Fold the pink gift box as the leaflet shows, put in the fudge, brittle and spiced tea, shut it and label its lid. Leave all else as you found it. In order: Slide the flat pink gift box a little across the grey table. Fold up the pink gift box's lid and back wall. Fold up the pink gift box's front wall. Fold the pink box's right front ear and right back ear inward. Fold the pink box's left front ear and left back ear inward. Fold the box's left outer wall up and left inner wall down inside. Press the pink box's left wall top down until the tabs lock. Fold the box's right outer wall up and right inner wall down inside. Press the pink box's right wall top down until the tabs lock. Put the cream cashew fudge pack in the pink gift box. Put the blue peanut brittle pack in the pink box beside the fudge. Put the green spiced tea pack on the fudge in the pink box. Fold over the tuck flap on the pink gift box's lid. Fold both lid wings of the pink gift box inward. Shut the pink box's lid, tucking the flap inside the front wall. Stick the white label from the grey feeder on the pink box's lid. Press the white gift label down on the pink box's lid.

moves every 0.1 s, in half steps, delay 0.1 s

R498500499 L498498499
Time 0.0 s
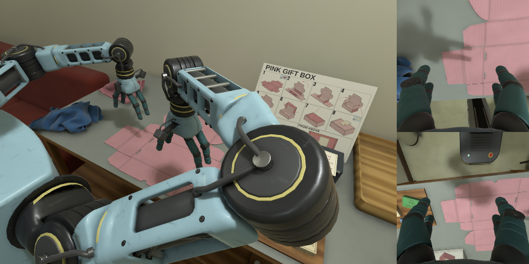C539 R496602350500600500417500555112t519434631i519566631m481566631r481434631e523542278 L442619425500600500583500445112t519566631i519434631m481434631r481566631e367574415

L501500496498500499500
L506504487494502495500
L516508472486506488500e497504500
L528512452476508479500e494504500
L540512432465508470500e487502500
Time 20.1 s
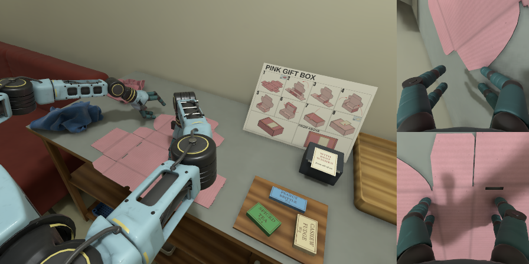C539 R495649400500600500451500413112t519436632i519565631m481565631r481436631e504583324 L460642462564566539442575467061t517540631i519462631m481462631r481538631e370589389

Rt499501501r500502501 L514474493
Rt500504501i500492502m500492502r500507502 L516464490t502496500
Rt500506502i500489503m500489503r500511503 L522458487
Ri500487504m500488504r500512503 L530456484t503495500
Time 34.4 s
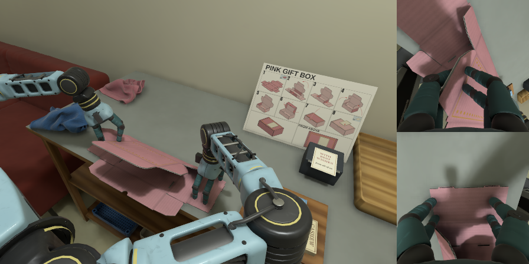C539 R517649359499600500450499413092t519446631i519554631m481554631r481446631e534578287 L437627390539592496584466542000t517509632i519494630m481491632r481507627e340586385

Rm500493501 Li498516491m498521488r498499501
L500506506i498516491m498521488r498498501
Rt500502501 L504498517487488500500i498516491m498521488r498498501
Rr500501500 L509484529472480489500i498516491m498521488r498498501
L513474540460472482500i498516491m498521488r498498500
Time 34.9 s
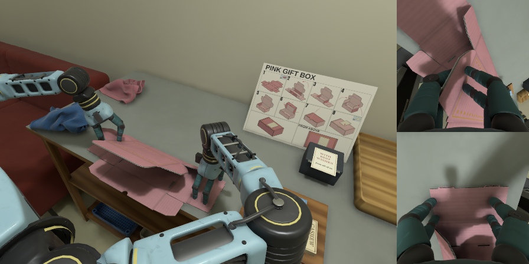C539 R517649359500600500450499413092t519446631i519554631m481554631r481446631e534578287 L437626391541591492582466545000t517509631i519494630m481492631r481507628e340587385

L518470544456470478500t502483492i498516491m498520489r498496500
L521470547457468476500i498517490m498517490r498495499
L524472549461464475500i498518490m498516491r498494498
L525474551463462476500i498519490m498515492r498492498
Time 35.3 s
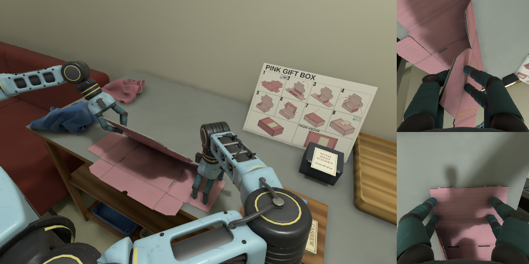C539 R517649360500600499450499413092t519446631i519555631m481555631r481446631e534578287 L441620398556579477568470567000t519507631i519492630m481495630r481510629e339589384

Rm500492501 L526476549463460476500i498519490m498515492r498492498
Ri500496501 L521482537473470482500i498519490m498514492r498491497
Ri500495502m500491502 L514490520i498519490m498513493r498489496
Li498518490m498512493r498488494
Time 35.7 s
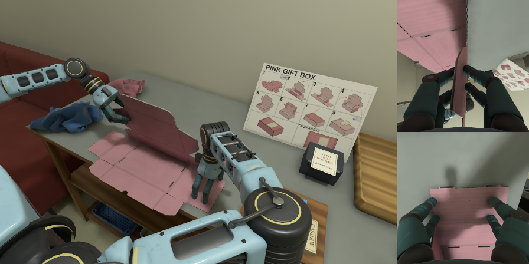C539 R517649360500600499450499413092t519446631i519555631m481555630r481446631e534578287 L445616405570567476549478584000t519507631i519493630m481496629r481511631e339591384

Li498518490m498512493r498488494
Rt500501500 Li498518490m498512493r498488494
Li498518490m498512493r498488494
Rm500491502 Li498518490m498512493r498488494
Li498518490m498512493r498488494
Li498518490m498512493r498488494
Ri500495501 Li498518491m498512494r498488494
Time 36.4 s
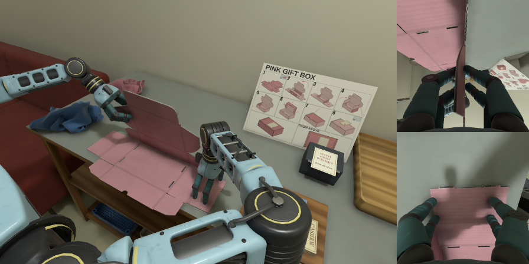C539 R517649360500600499450499413092t519446631i519555631m481554631r481446631e534578287 L445616406571567477548478585000t519506630i519493630m481496629r481511630e339591384

L504500498i498518491m498512494r498488494
Ri500494501 Li498518491m498512494r498487494
Li498518491m498512493r498487494
Li498518491m498512493r498487494
L508498507494494495500t500491496i499511495m499507496r499492496
L516492524482482487500t500499499i500502499m500501499r500499499
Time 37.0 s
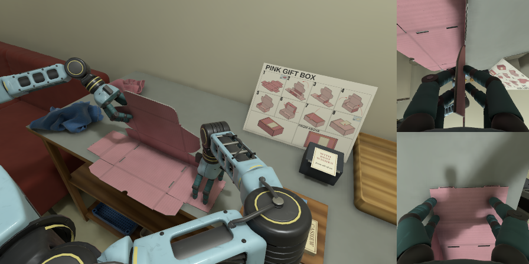C539 R517649359500600499450499413092t519446631i519554631m481554631r481446631e534578287 L445616406571566477548478585000t519506630i519493630m481496630r481511630e340591384

Rm500491501 L526488541469472481500t500502500i500498500m500498500r500502500e509508502
Rr500500501 L532490551460466479500t500504500i500496500m500497500r500504500
L536496557457468482500t500509500i500492500m500491500r500508500
L536500560455472485500t499513500i500488501m500486501r500510501
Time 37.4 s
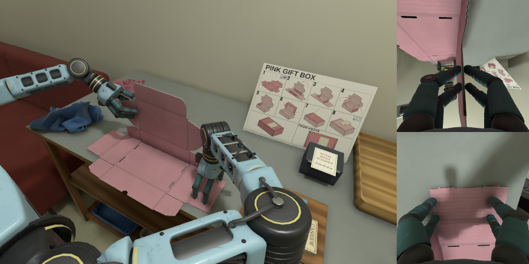C539 R517649359500600499450499413092t519446631i519554631m481554631r481445631e534578287 L450613413581554478531492595004t519510631i519490630m481493630r481513630e343593385

L536506557452478488500t499510500i500492501m500489501r500505501
Rr500501500 L536510557452484491500t499504501
L525512553456490494500m500497500
L500508543469494497500i500499500
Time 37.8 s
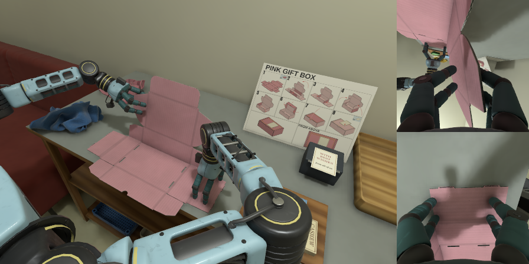C539 R517649359500600499450499413092t519446631i519554631m481554631r481445631e534578287 L456614424587541474519519596023t518520631i519481631m481481631r481520631e354597387

Rr500501500 L475504532481496497500
L458500525490496499500t500500499r500501500
L449498522493498499500
Ri500494501 L442496524494498500500e477490499
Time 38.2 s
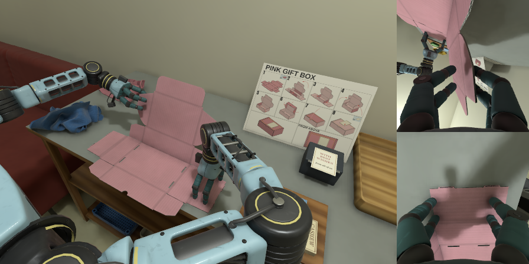C539 R517649359500600499450499413092t519446631i519554631m481554631r481446631e534578287 L452614430588537471517531593023t518520631i519480631m481480631r481520631e354598387

L448496521
L468496512
Rm500492502 L489498504
Rr500502501
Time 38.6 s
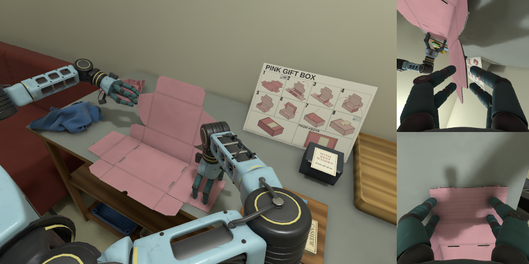C539 R517649359500600499450499413092t519446631i519554631m481554631r481446631e534578287 L443614434589536471517533593024t518520631i519480631m481480631r481520631e351596387

hold
hold
hold
R501504493 L475512520493494496500
R500492484501498498500 L449520532490488497500t500496500i500504500m500505500r500494499
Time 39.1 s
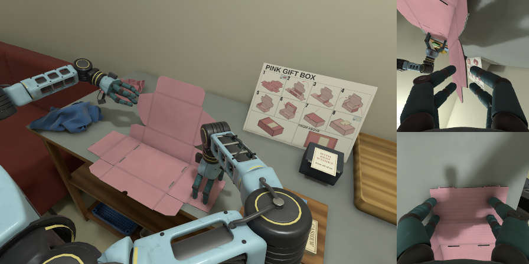C539 R517649359499600499450499413091t519446631i519553631m481553631r481445631e534578287 L442614435589535471516534593024t518520631i519480631m481480631r481520631e351597387

R498480480r500502500 L434512497499496510500r500494499
R492468475t500501500i500493500m500493500r500501500 L439494439515510529500t500496500i500504500r500495500
R472454468503502500500t500499500i500490499m500492499r500499500 L441478397526520541500t500496500i500504500m500505500r500496500e410456476
R450446460504510501500i500491499m500493499r500498500 L446476385530524544500t500496500i500504500m500505500r500496500e421450475
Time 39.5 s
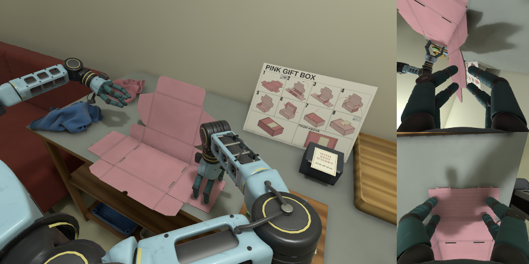C539 R515644355500600500451500413082t519447631i519545632m481544632r481447631e535576282 L431615429583548472514531594015t518515631i519485631m481485631r481515631e338594383

R428458454506530505500i500491500m500492499 L462484394531526547500t500496500i500504500r500495500e451450484
R414476453509550511500t500510501i500490500m500491499r500515501 L483494409531528550500t501500500i500501500m500501500r500499500
R406490453512562513500t500504500i500496500m500497500r500504500 L511506428532530551500t500495498i500508497m500508497r500492497
R403494451512568513500t500511500m500499500r500510500e505496473 L535514443534530553500t500498500i500502500m500501500r500499500
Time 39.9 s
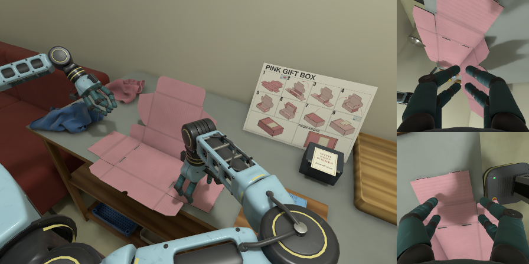C539 R501638348497600507430503429067t519452632i519535631m481536631r481453632e537575276 L426614412560576473522517596007t519512630i519488630m481490631r481511630e332586382

R401496449514570515500t500509499r500508499 L550518451535530554500t500495498i500508497m500508497r500492497
R400496451514570515500t500510500r500509499 L556520453535528554500t500492497i500514494m500514494r500486494
R399504464509568511500t500504500r500508500 L566526454532526549500t500500501i500501500m500501500r500499500
R396514480506568508500t500504500r500504500 L579534454529522543500t500497499i500505498m500507497r500493497e623480526
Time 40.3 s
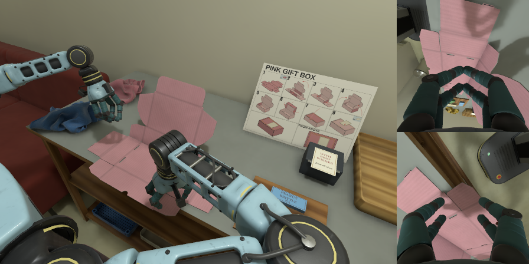C539 R483637340496598518406502466058t519462631i519536631m481536631r481461631e537574275 L435619403527595484536505593000t519508629i519495628m481494629r481506629e349583388

R393526498506568502500t500506499i500490498m500490498r500509499 L593542456524520536500t500502501i500497502m500499501r500501501e632480518
R394534510513570498500t500514497i500478495m500478495r500520496 L600548457521516531500t500502501i500496502m500496501r500503501
R395540515522568495500t500500499i500502500m500501500r500501500 L598554460519514524500
R392540515532568496500t500496501m500508501r500495501 L590560466516510519500r500502501
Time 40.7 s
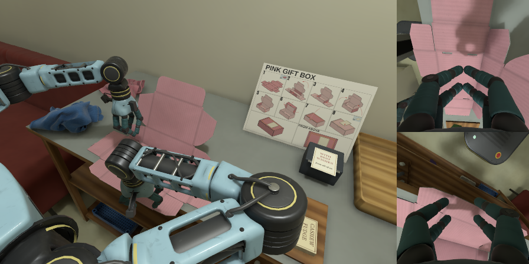C539 R464643341507597524401505509036t519471630i519523629m481523629r481474630e529575298 L452627396505600496546502589002t519510631i519492630m481491630r481509630e373580390

R391540517535566499500r500490501 L575572477509506511500m500499501
R393536517531564500500 L557576488
R424524512520544501500 L534556497
hold
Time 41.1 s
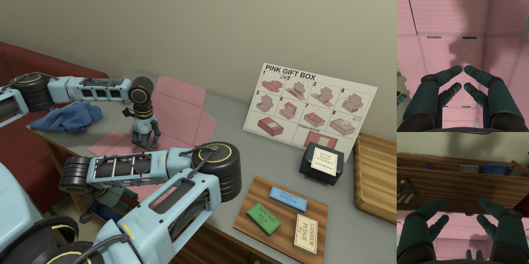C539 R447649345520591536412501547055t519464631i519536631m481535631r481464631e510583320 L463640394499600499548501588003t519510631i519491631m481490631r481510631e388585386

L503506500503500497500
hold
R498502499
hold
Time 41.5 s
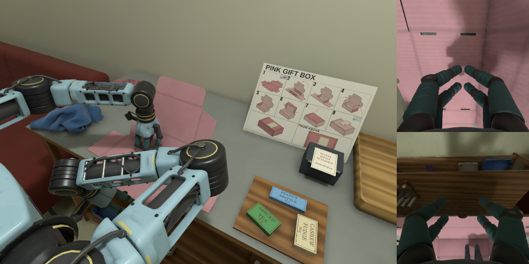C539 R446650345521591537413500549056t519464631i519536631m481536631r481464631e509584321 L464641394500600500548500588003t519510631i519491631m481490631r481510631e387585386

L498500499
L497500497
L496500499
L496500499
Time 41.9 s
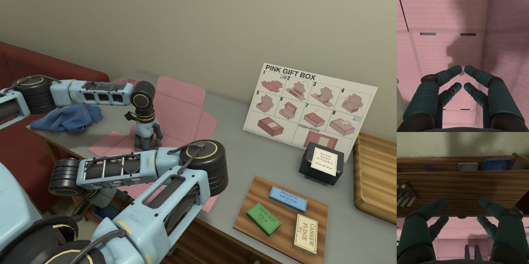C539 R446650345521591537412500548056t519464631i519536631m481536631r481464631e508584321 L463641394500600500548500588003t519510631i519491631m481490631r481510631e387585386

hold
hold
hold
R498520499 L501524498
R498540499 L503546500
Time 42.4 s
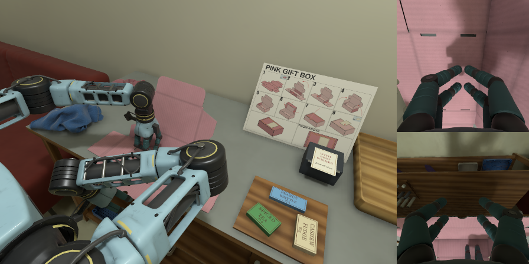C539 R446650345521591537412500548056t519464631i519536631m481536631r481464631e508584321 L463641394500600500548500588003t519510631i519491631m481490631r481510631e387586386

R497554500 L503552500
R500548503 L502540501500500500500
R505522510 L498522499
R511494518 L498514499
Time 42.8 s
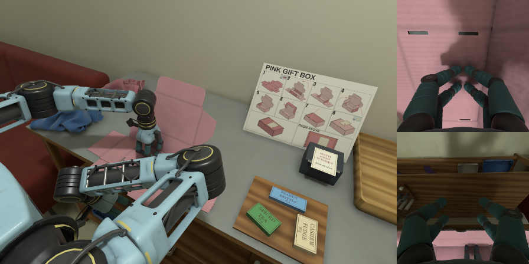C539 R446659346521591537413501549056t519464631i519536631m481536631r481464631e507588321 L464648394500600500548500588003t519510631i519491631m481491631r481510631e388589386

R512470520
R508456518 Lr500501500
R508450518e512466495 L498514499i500499501
R512448523 Lt500500501m500498501
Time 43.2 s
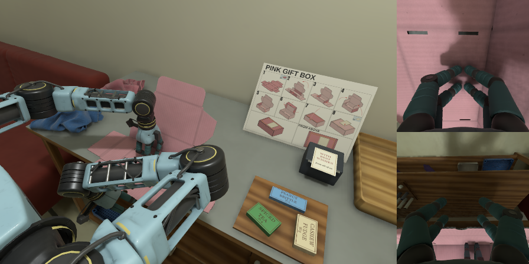C539 R447654348521591537412500548056t519464631i519536631m481536631r481463631e510585320 L464648394501600500548499588003t519510631i519491630m481491631r481510631e388589386

R515452531 Li500498501
R518456537m500501500 Lt500499501r500500501
R525458545495502503500 Li500497501
R533462554488502508500r500502501 Lm500496501
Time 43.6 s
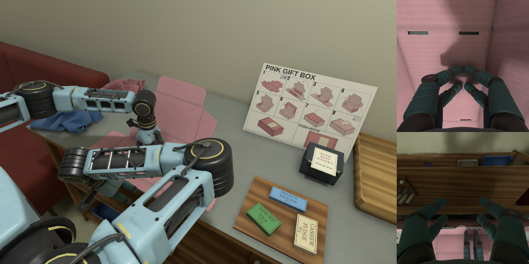C539 R450645353520591537412500548056t519464631i519536631m481535631r481463631e512579318 L464648394500600501548499588003t519511631i519491631m481491631r481510631e388589385

R538472564481502510500m500502501 Li500497501
R541484569481500510500 Lt500499500
R540504571485500508500
R536520565490500505500 Lm500497501
